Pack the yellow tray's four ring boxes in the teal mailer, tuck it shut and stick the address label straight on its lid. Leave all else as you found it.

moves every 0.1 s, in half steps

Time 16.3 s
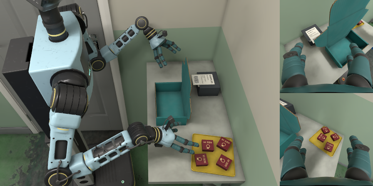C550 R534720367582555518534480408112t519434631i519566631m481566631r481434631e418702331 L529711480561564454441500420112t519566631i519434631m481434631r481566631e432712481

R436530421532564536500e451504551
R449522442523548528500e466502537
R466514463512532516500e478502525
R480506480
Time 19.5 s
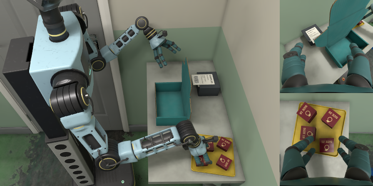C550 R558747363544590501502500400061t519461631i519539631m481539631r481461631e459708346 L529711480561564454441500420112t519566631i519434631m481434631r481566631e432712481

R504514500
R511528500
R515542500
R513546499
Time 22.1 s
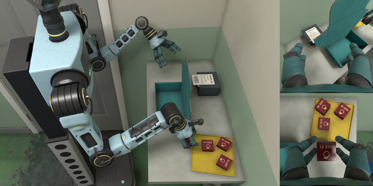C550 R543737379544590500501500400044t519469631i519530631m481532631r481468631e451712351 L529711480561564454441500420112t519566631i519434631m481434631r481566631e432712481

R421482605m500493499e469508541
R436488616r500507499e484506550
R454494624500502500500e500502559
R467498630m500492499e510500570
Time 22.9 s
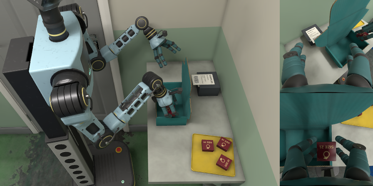C550 R528736418543590499498499400044t519469631i519530631m481532631r481468631e449712372 L529711480561564454441500420112t519566631i519434631m481434631r481566631e432712481

R483522589r500508498e515490540
R485532553e506496516
R491530520r500509499
Rm500491499r500510499
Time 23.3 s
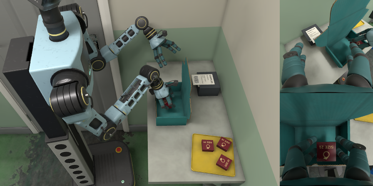C550 R526740430544590499498499400044t519469631i519530631m481532631r481468631e451711377 L529711481561564454441500420112t519566631i519434631m481434631r481566631e432712481

hold
Rm500490499
hold
Rr500510499
Rr500511498
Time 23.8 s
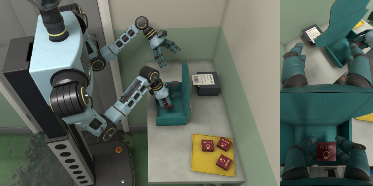C550 R526741431544590499499500400044t519469631i519530631m481532631r481468631e451711377 L529711481561564454441500420112t519566631i519434631m481434631r481566631e432712481

hold
R498500495m500489498
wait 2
Rr500512499
R498498499m500488498r500512498
hold
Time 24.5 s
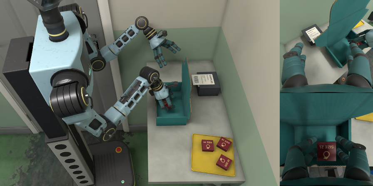C550 R526741430544590499499500400044t519469631i519530631m481532631r481469631e451711376 L529711481561564454441500420112t519566631i519434631m481434631r481566631e432712481

hold
R496518498
R496540498m500487497
R495566498r500513498
R493580497
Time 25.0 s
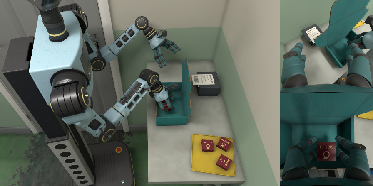C550 R525746430544590499498500400044t519469631i519530631m481531631r481468631e450711376 L529711481561564454441500420112t519566631i519434631m481434631r481566631e432712481

R493574497r500513497
R495558498t500494500i500507501m500493498r500507498
R496534498t500490500i500511501m500499499r500501499
R498518499i500510500m500501499r500499499
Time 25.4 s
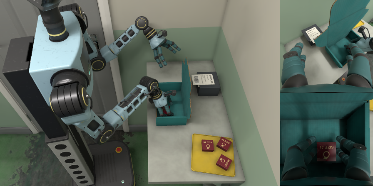C550 R525757430543590499498500400054t519465631i519534631m481532631r481468631e448712375 L529711481561564454441500420112t519566631i519434631m481434631r481566631e432712481

Rt500494500m500502500r500498500
Rm500503500r500497500
Rm500504500r500496500
Rm500506500r500494500
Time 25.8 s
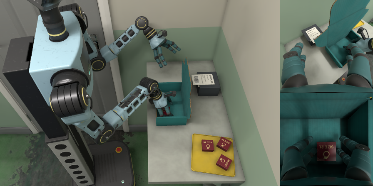C550 R525758430544590499499500400065t519459631i519541631m481535631r481465631e448712375 L529711481561564454441500420112t519566631i519434631m481434631r481566631e432712481

Rm500506500r500494500
hold
hold
hold
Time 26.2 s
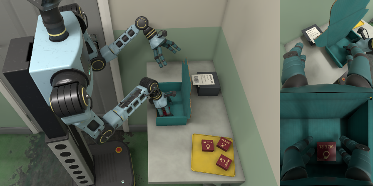C550 R525758430544590499499500400066t519459631i519541631m481540631r481459631e448712375 L529711481561564454441500420112t519566631i519434631m481434631r481566631e432712481

R499480497
R501456498e510498498
R503418499
R505392493i500498500m500498500r500502500
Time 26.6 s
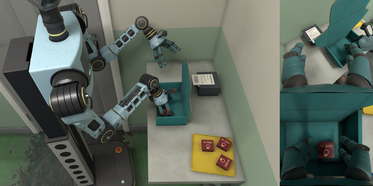C550 R525750430544590500499500400066t519459631i519541631m481540631r481459631e449711375 L529711481561564454441500420112t519566631i519434631m481434631r481566631e432712481

R507392468t500504500i500493500m500493500r500507500
R510408437t500500499i500499500m500499500r500501500
R513442401500502500500t500504500i500494500m500494500r500506500e504508451
R516468376t500500499i500502500m500502500r500498500e495510432
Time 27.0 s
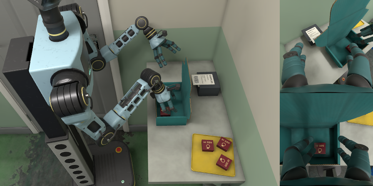C550 R527736420544590500498501400059t519461631i519536631m481536631r481463631e450712372 L528711481561564454441499420112t519566631i519434631m481434631r481566631e432712481

R518488361500504500500t500501500e489508421
R520494356t500499500
R526498358498504499500
R534500364
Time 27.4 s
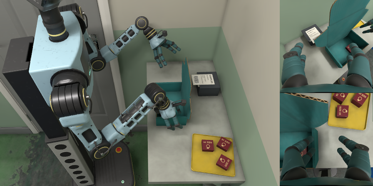C550 R531735397544590500497501400062t519461631i519539631m481538631r481461631e447713359 L529711480561564454441500420112t519566631i519434631m481434631r481566631e432712481

R556506378497504501500e519492447
R579512395497506501500e543488462
R604520424e568484484
R620528451498506499500e583480504
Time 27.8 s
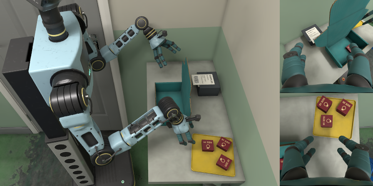C550 R545737380543590498494500400062t519461631i519539631m481539631r481461631e453711352 L529711480562564454441500420112t519566631i519434631m481434631r481566631e432712481

R625540474501506498500e590476518
R622546491501506498500
R599544498499506497500
R573536504499504497500
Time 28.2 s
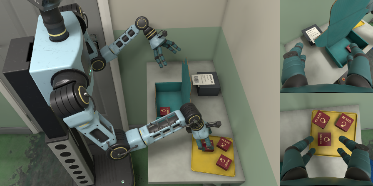C550 R564745378542591496491500400062t519461631i519539631m481539631r481461631e467707356 L529711480561564454441500419112t519566631i519434631m481434631r481566631e432712481

R540522504
hold
hold
hold
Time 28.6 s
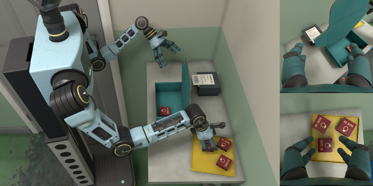C550 R568747378543590496490500400062t519461631i519539631m481539631r481461631e471705358 L529711480561564454441500420112t519566631i519434631m481434631r481566631e432712481

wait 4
R499498502
hold
hold
hold
R504508502
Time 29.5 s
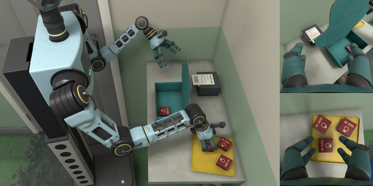C550 R568747379543590496491500400062t519461631i519539631m481539631r481461631e471705358 L529711480561564454441500420112t519566631i519434631m481434631r481566631e432712481

R507520503
R512536503
R514546504
R510544502
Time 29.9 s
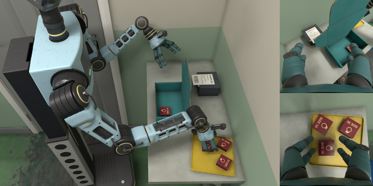C550 R570752379543590496490500400062t519461631i519539631m481539631r481461631e473704359 L529711480561564454441500420112t519566631i519434631m481434631r481566631e432712481

R504536502t500505500i500495500m500494500r500505500
R500524500
R498514499t500505500i500495500r500505500
Rt500505500i500495500m500495500r500505500
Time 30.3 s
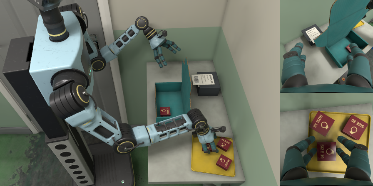C550 R571757380543590496490500400054t519465631i519535631m481534631r481465631e473704360 L529711480561564454441500420112t519566631i519434631m481434631r481566631e432712481

Rt500502500i500497500m500497500r500503500
Rt500505499i500492499m500492499r500508499
Rt500507499i500488498m500487498r500513498
Rt500508499i500488498m500486498r500514498
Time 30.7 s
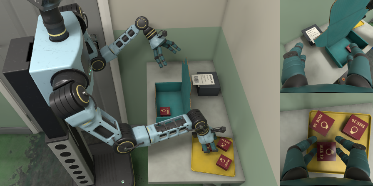C550 R571757380543590496490500400041t519470630i519528630m481532631r481468631e473704360 L529711480561564454441500420112t519566631i519434631m481434631r481566631e432712481

Rt500499501i500503501m500499501r500502501
Rr500502500
hold
Rm500497500e506496487
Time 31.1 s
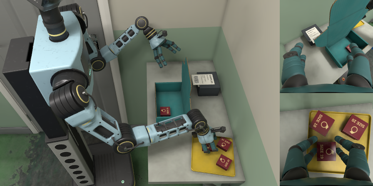C550 R571757380543590496490500400043t519470631i519529631m481533632r481467631e473704360 L529711480561564454441500420112t519566631i519434631m481434631r481566631e432712481

Rr500504500e513490471
Re518486455
Rm500496500e521480452
R499484497m500495499r500505499e519482458
